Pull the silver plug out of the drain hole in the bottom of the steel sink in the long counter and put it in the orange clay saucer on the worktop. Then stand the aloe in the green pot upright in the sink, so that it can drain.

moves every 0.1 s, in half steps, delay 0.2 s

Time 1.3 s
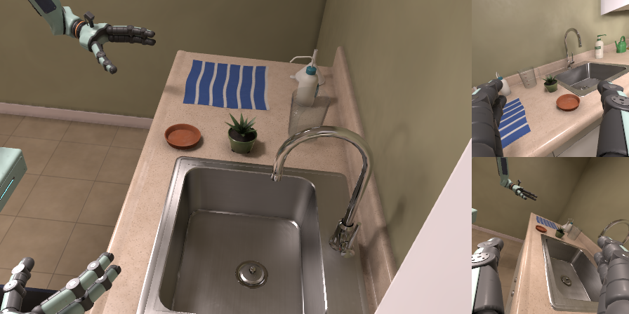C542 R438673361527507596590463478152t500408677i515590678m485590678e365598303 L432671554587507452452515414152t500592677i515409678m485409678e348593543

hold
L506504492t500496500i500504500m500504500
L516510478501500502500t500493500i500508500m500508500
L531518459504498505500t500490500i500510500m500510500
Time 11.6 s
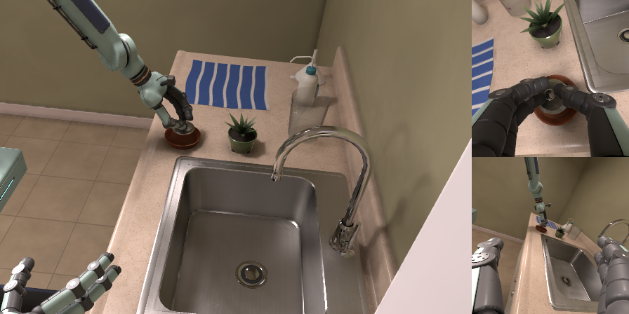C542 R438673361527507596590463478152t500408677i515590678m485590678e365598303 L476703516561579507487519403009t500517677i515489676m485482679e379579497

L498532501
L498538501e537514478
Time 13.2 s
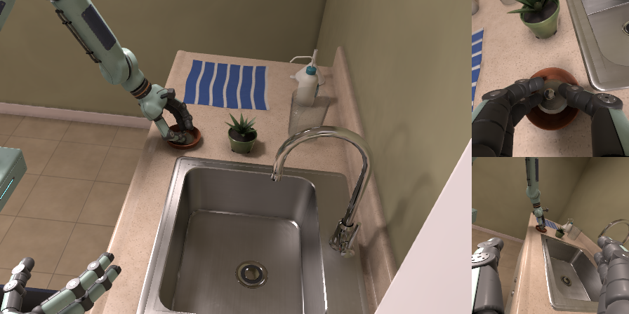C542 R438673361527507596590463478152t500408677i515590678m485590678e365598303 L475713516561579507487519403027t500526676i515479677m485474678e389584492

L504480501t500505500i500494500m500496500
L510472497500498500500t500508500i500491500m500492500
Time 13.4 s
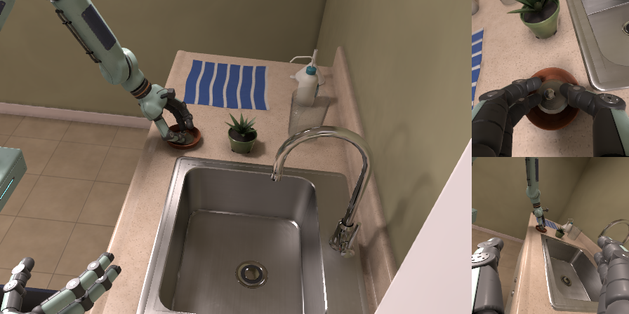C542 R438673361527507596590463478152t500408677i515590678m485590678e365598303 L475713516561579507487519403029t500527676i515476677m485474678e389584492

L515470495498496499500t500510500i500489500m500490500
L521474494495492497500t500511500i500488500m500489500
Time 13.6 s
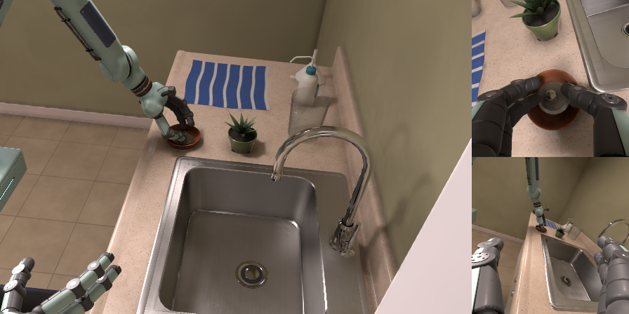C542 R438673362527507596590463478152t500408677i515590678m485590678e365598303 L476711516561579507487519403035t500530676i515473678m485472678e387583493

L525478494493492498500t500511500i500488500m500489500
L527480492493492498500t500511500i500489500m500489500
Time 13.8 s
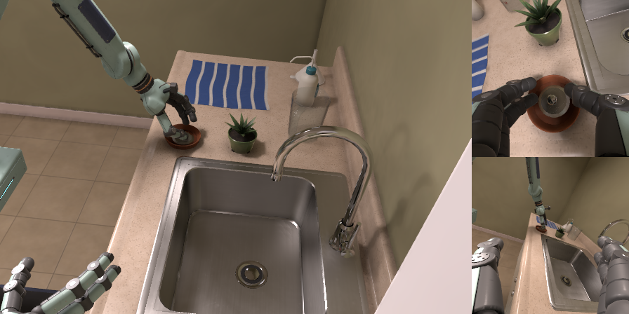C542 R438673361527507596590463478152t500408677i515590678m485590678e365598303 L478708515561579507489518402049t500537676i515466678m485465678e385582493

L527482494493490498500t500511500i500489500m500488500
L531486491491488498500t500511500i500489500m500488500
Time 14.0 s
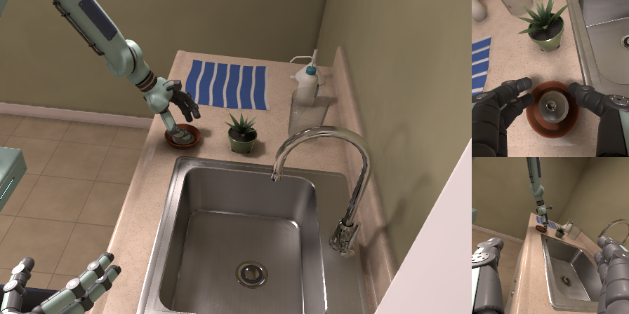C542 R438673361527507596590463478152t500408677i515590678m485590678e365598303 L480706515562578507491516402059t500542676i515460678m485460678e384582495

L533488490491488497500t500511500i500488500m500488500
L531490493493490496500t500511500i500488500m500489500
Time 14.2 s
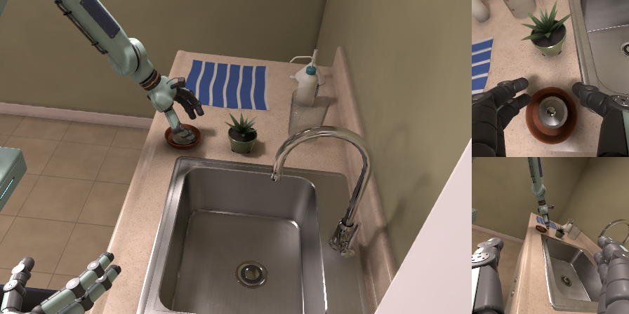C542 R438673362527507596590463478152t500408677i515590678m485590678e365598303 L483704514562578507495513401072t500548676i515454678m485454678e384582495

L531492493493490498500t500511500i500488500m500489500
L533494492493490498500t500511500i500489500m500489500
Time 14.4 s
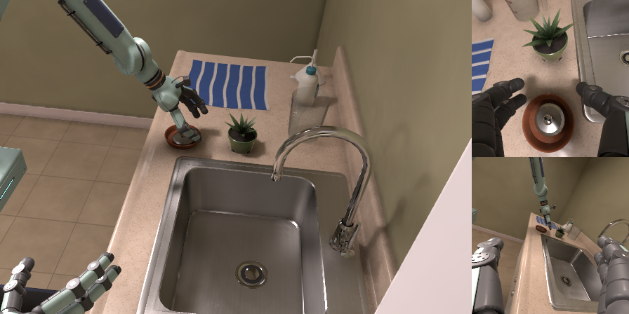C542 R438673362527507596590463478152t500408677i515590678m485590678e365598303 L487703513562578507501509400090t500557676i515445678m485444678e385582496

L533496492493490496500t500509500i500491500m500491500
L533498490493490496500
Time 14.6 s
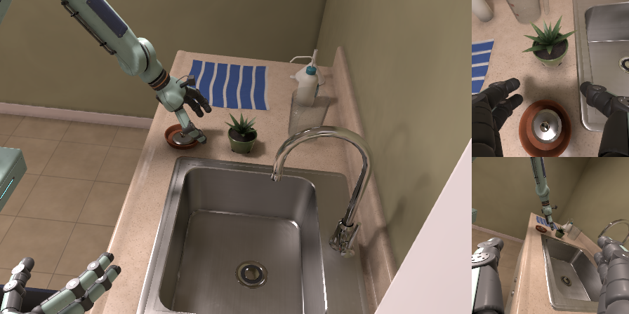C542 R438673361527507596590463477152t500408677i515590678m485590678e365598303 L491702512563578508504507400104t500564677i515437678m485438678e387583496

L533496492493490498500
L531498493496494499500
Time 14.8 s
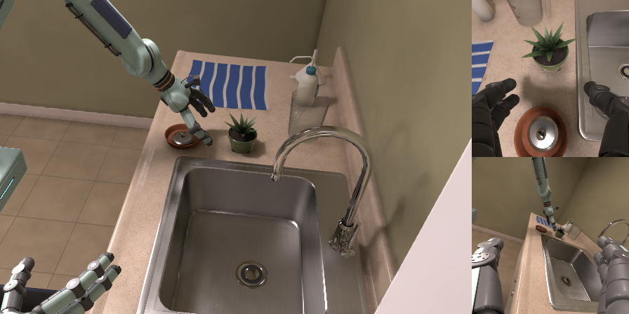C542 R438673362527507596590463478152t500408677i515590678m485590678e365598303 L494702511563577508508504400115t500570677i515432678m485432678e388584495

L529498493496496499500
L521498494
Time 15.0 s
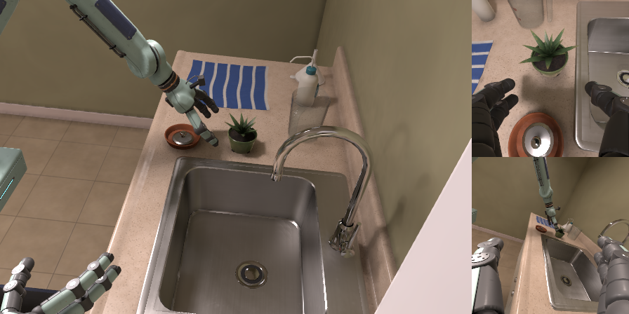C542 R438673361527507596590463477152t500408677i515590678m485590678e365598303 L498701510563577508511501401117t500571677i515431678m485431678e390585495

L510498497
hold
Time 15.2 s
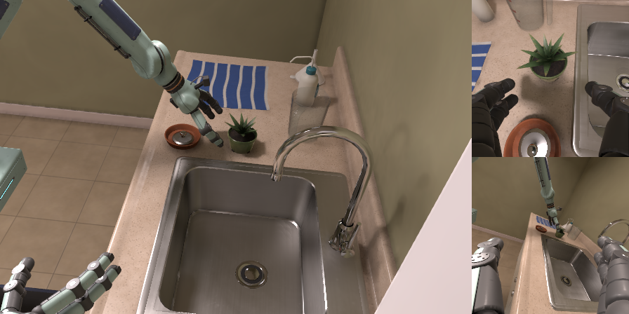C542 R438673361527507596590463478152t500408677i515590678m485590678e365598303 L501701510563577508513500401118t500571677i515431678m485431678e392587495

hold
hold
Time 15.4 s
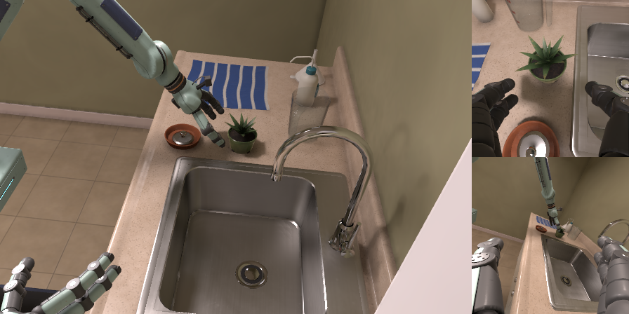C542 R438673361527507596590463478152t500408677i515590678m485590678e365598303 L501701509563577508513500401118t500571677i515431678m485431678e393587496

L511510503
L523520506
L535532506
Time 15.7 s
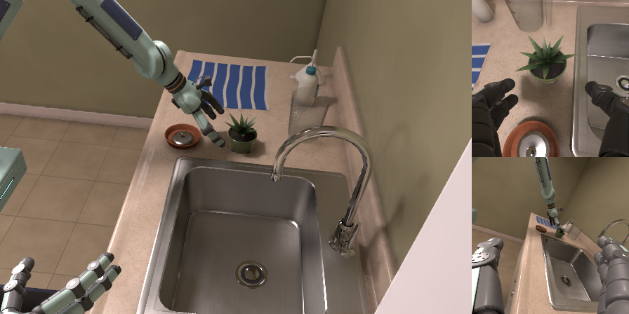C542 R438673361527507596590463478152t500408677i515590678m485590678e365598303 L501701509563577508513500401118t500571677i515431678m485431678e393587496

L544536508t500496500i500502500m500501500
L548536506t500493500i500505500m500504500
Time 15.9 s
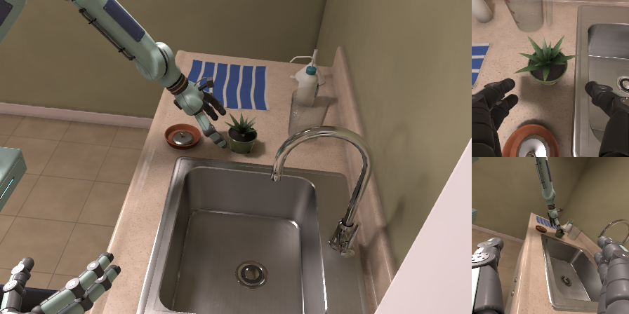C542 R438673361527507596590463478152t500408677i515590678m485590678e365598303 L503703510563577508513500401118t500571677i515431678m485431678e395589496

L548532508t500494500i500506500m500506500
L542524506t500497500i500505500m500508500
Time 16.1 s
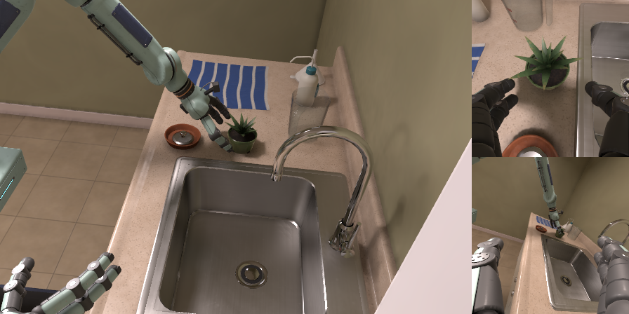C542 R438673361527507596590463477152t500408677i515590678m485590678e365598303 L508707510563577508513500401117t500570677i515431678m485431678e400593497

L531516505t500498500i500506500m500505500
L524510503t500495500i500508500m500506500
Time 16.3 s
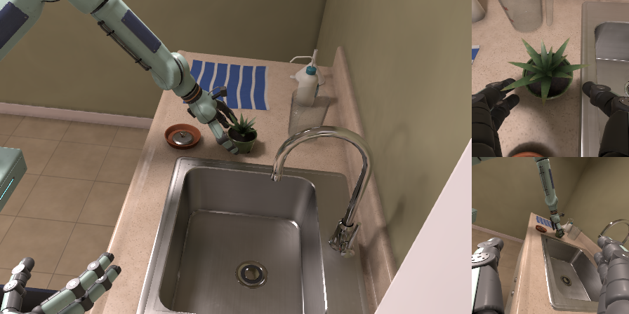C542 R438673361527507596590463477152t500408677i515590678m485590678e365598303 L513710511563577508513500401108t500565677i515435678m485434678e404597499

L520508504t500491500i500510500m500508500
L513506500t500491500i500499500m500510500
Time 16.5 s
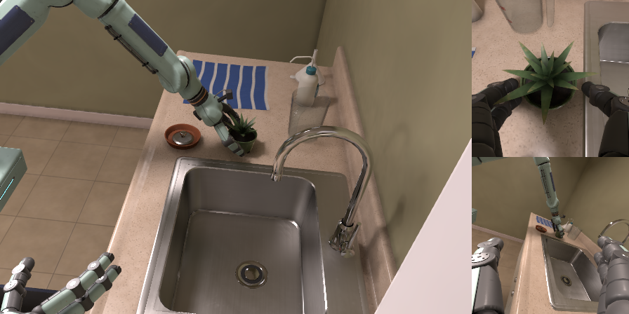C542 R438673362527507596590463477152t500408677i515590678m485590678e365598303 L517713512563577508513500401104t500564677i515437678m485438678e407600500

Lt500492500m500511500
Lt500494500m500511500
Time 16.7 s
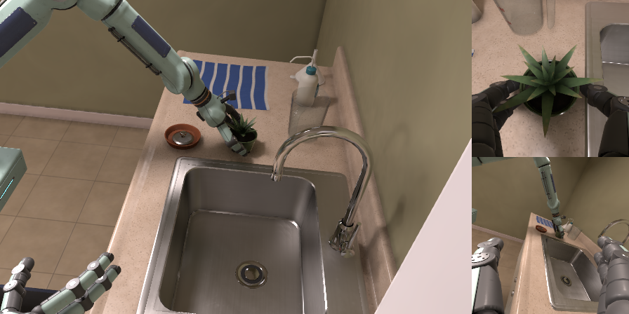C542 R438673362527507596590463478152t500408677i515590678m485590678e365598303 L519713512563577508513500401095t500560677i515442678m485442678e408602501

Lt500494500m500505500
Lm500505500
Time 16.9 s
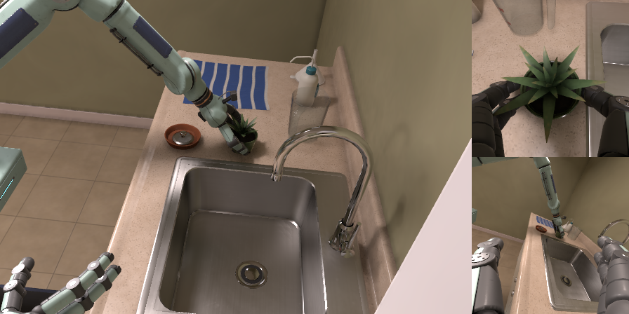C542 R438673362527507596590463478152t500408677i515590678m485590678e365598303 L520713512563577508513500401088t500555677i515440678m485449678e408602501

Lt500499500i500503501m500501500
Lt500496500i500507501m500504500
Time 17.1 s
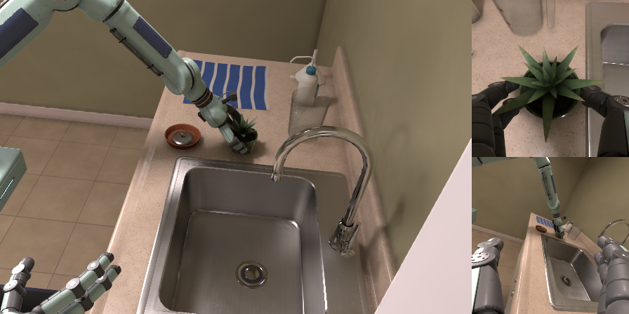C542 R438673362527507596590463478152t500408677i515590678m485590678e365598303 L520713512563577508513500401083t500552677i515438678m485454678e408602501

Lt500492499i500510500m500506499
Lt500490499m500507499
Lt500488499i500507500m500508499
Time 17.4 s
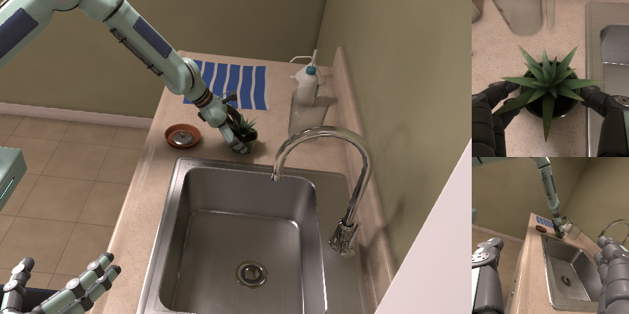C542 R438673361527507596590463478152t500408677i515590678m485590678e365598303 L519713512563577508513500401082t500551677i515440678m485455678e408602501

Lm500508499
hold
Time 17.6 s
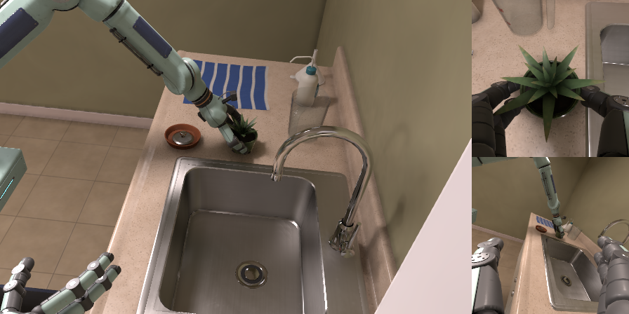C542 R438673361527507596590463478152t500408677i515590678m485590678e365598303 L519713512563577508512500401078t500551677i515444677m485456678e408602501

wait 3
L501484498
L503466495
L505446490
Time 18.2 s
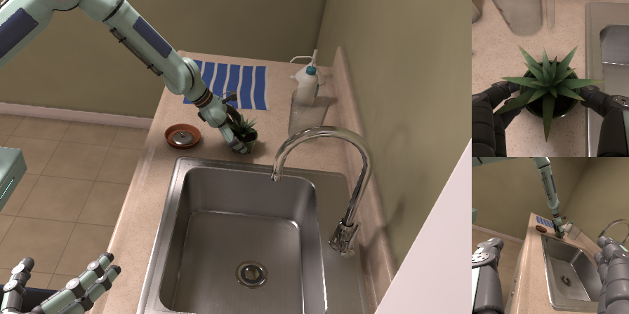C542 R438673361527507596590463478152t500408677i515590678m485590678e365598303 L519713512563577508512500401077t500550677i515445677m485456678e408602501

L502440487
L504448484
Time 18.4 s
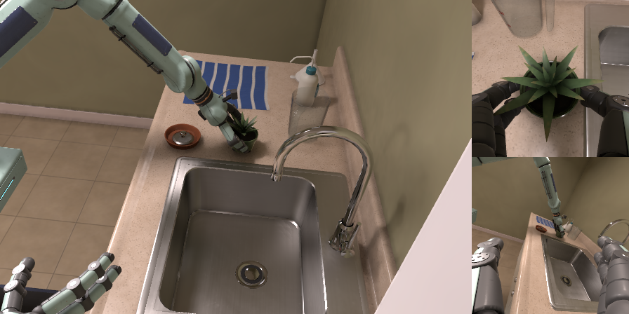C542 R438673362527507596590463478152t500408677i515590678m485590678e365598303 L520711512563577508512500401077t500550677i515445678m485457678e407601502

L504464486
L503480491
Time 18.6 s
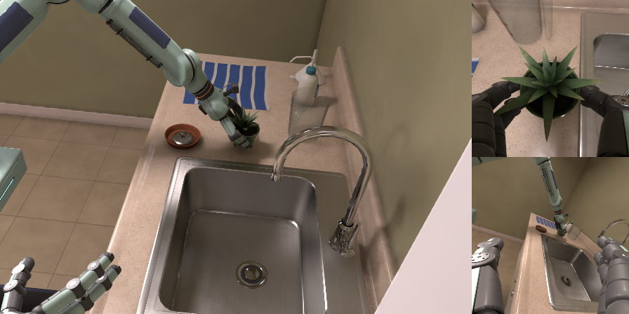C542 R438673362527507596590463478152t500408677i515590678m485590678e365598303 L520705510563577508512500401077t500550677i515445678m485457678e404599503

hold
hold
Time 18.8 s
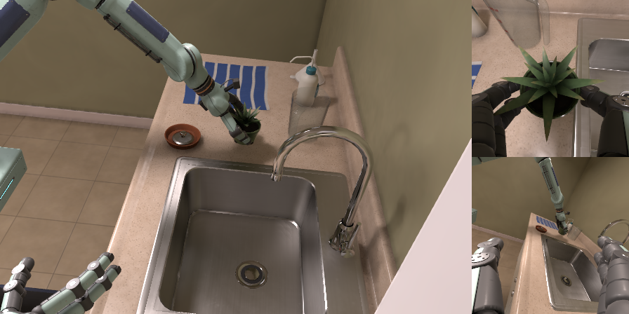C542 R438673361527507596590463478152t500408677i515590678m485590678e365598303 L520701509563577508513500401077t500550677i515445678m485457678e403597503

hold
L504494484
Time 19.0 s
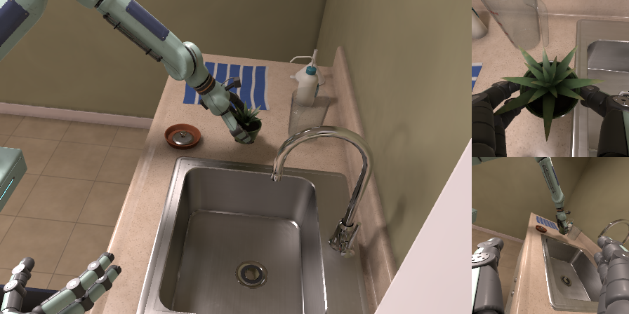C542 R438673362527507596590463478152t500408677i515590678m485590678e365598303 L521700508563577508513500401077t500550677i515445678m485457678e403597503

L506492465500502500500
L509494439500506500500
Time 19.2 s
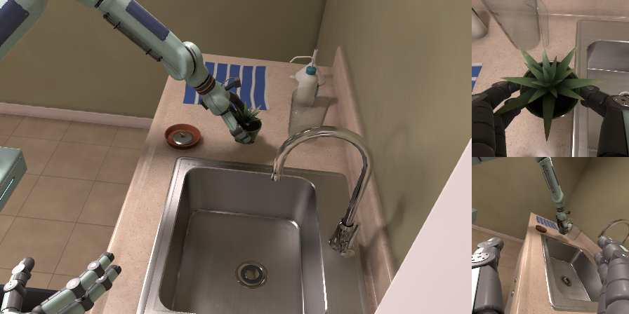C542 R438673362527507596590463478152t500408677i515590678m485590678e365598303 L521700508563577508513500401077t500550677i515445678m485457678e403597503

L510500424502506499500
L514510408502508499500
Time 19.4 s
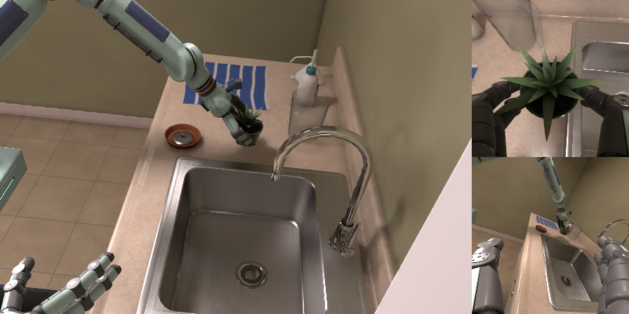C542 R438673362527507596590463478152t500408677i515590678m485590678e365598303 L521699505563577507512500401077t500550677i515445678m485457678e403597501

L515516397500512500500
L514526395500514500500
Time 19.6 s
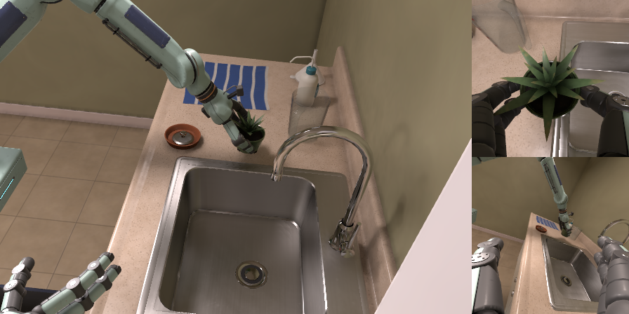C542 R438673362527507596590463478152t500408677i515590678m485590678e365598303 L523700495564577506509500400077t500550677i515445678m485457678e404597497

L515532397499512498500
L517542399499514498500
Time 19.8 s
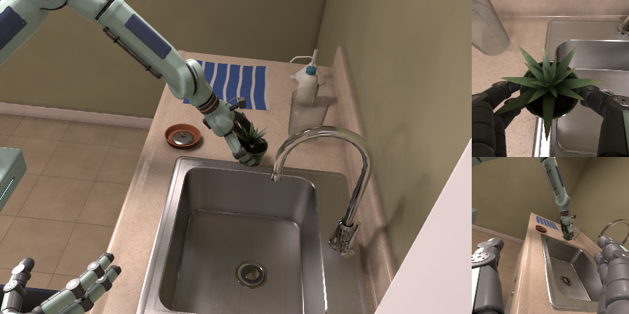C542 R438673361527507596590463477152t500408677i515590678m485590678e365598303 L525702483564577503504500400077t500550677i515445678m485457678e407598492

L519550404500514500500e535536443
L521564416500514500500
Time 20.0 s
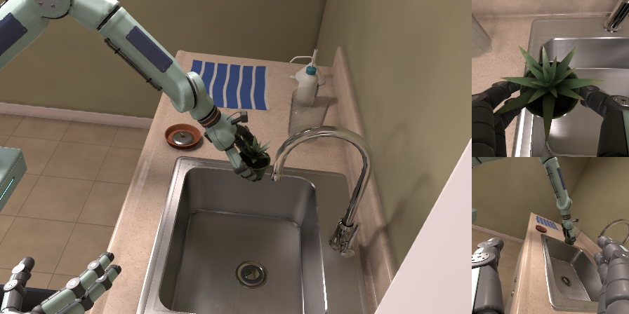C542 R438673362527507596590463478152t500408677i515590678m485590678e365598303 L526706473564577500500500400077t500550677i515445678m485457678e410600486

L522574428500512500500
L524590447499510498500
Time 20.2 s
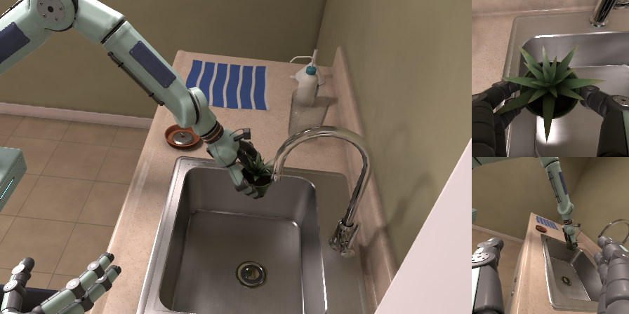C542 R438673361527507596590463477152t500408677i515590678m485590678e365598303 L529712463564577497494500400077t500550677i515445678m485457678e413604480

L521600465499510498500
L515606481
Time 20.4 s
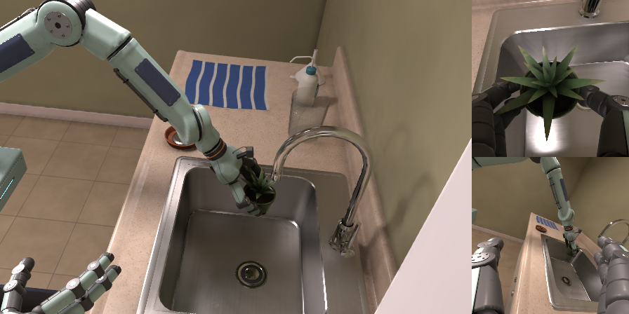C542 R438673361527507596590463477152t500408677i515590678m485590678e365598303 L531720455563577494490500400077t500550677i515445678m485457678e418610475

L510602493
L506590498
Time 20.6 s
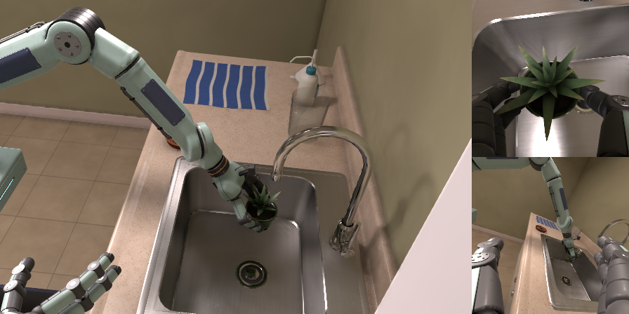C542 R438673361527507596590463477152t500408677i515590678m485590678e365598303 L533732452563577492487500401077t500550677i515445678m485457678e423617470

L504574501
L501554504
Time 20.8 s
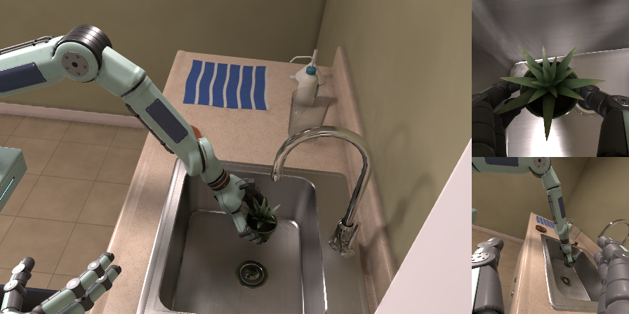C542 R438673362527507596590463477152t500408677i515590678m485590678e365598303 L534743451563577492487500401077t500550677i515445678m485457678e426625466

L501538502
L500526500
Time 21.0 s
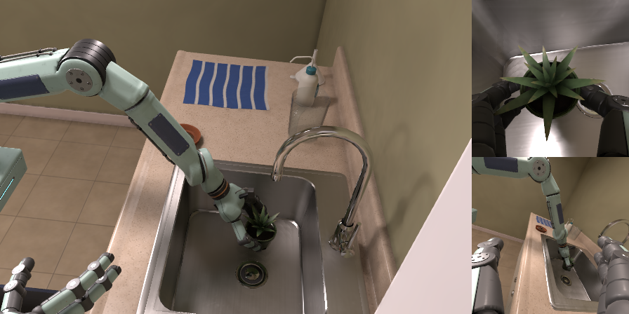C542 R438673361527507596590463477152t500408677i515590678m485590678e365598303 L535750451563577492487500401077t500550677i515445678m485457678e428632462

L500522500t500492499i500502500m500506499e507518502
L498514501t500497500i500501500m500502500e504510507
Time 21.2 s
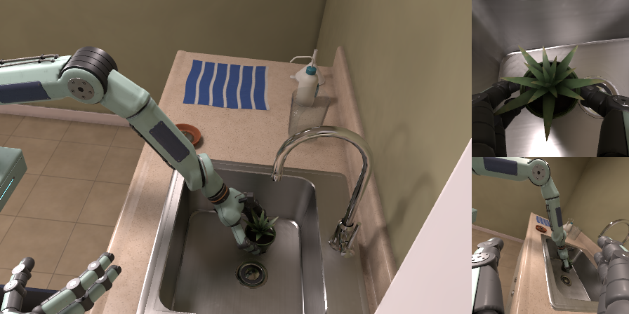C542 R438673361527507596590463478152t500408677i515590678m485590678e365598303 L535754451564577492487500401077t500550677i515445678m485457678e429635460

L499506502t500501500i500499500m500499500e501504502
Le499502498
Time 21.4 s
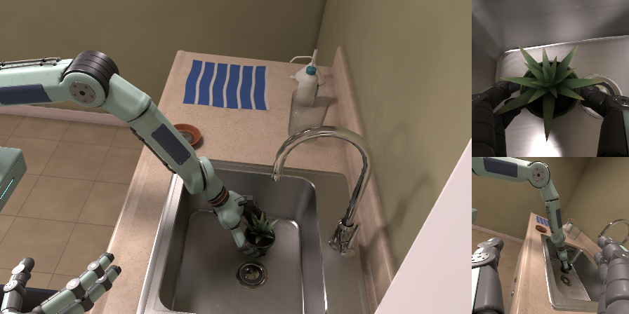C542 R438673361527507596590463478152t500408677i515590678m485590678e365598303 L535756451564576492487500401077t500551677i515445677m485457678e430637460

Li500499500m500499500
Lt500501500i500499500m500498500
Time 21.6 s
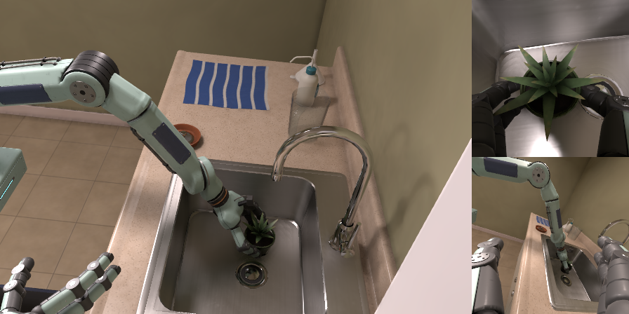C542 R438673361527507596590463478152t500408677i515590678m485590678e365598303 L535756451564576492487500401079t500552677i515444677m485456678e430638460

Lt500503500i500497500m500497500
Lt500507500i500493501m500491500
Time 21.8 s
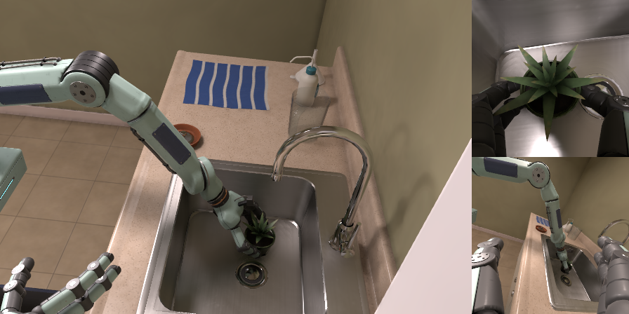C542 R438673361527507596590463478152t500408677i515590678m485590678e365598303 L535756451564576492487500401080t500552677i515443677m485455678e430638460

Lt500509500i500489501m500485500
Lt500510500i500486500m500484500
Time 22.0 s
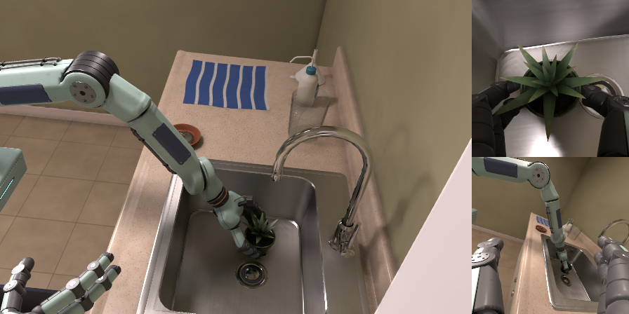C542 R438673361527507596590463478152t500408677i515590678m485590678e365598303 L535756451564577492487501401083t500553677i515442677m485454678e430638460

Li500489500
Lt500502500i500495500m500497500
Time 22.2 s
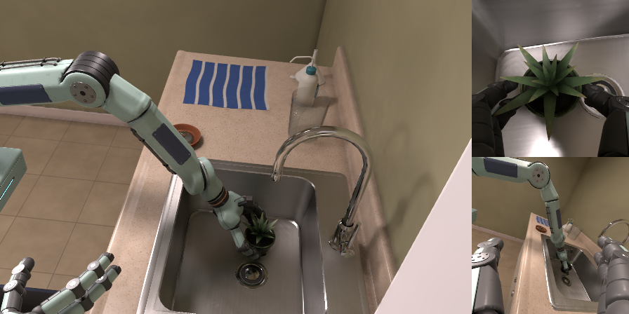C542 R438673361527507596590463478152t500408677i515590678m485590678e365598303 L535756451564577492487500401099t500560677i515434678m485444678e430638460

L496494501t500503500i500499500m500497500
L488488502t500504500i500501500m500496500
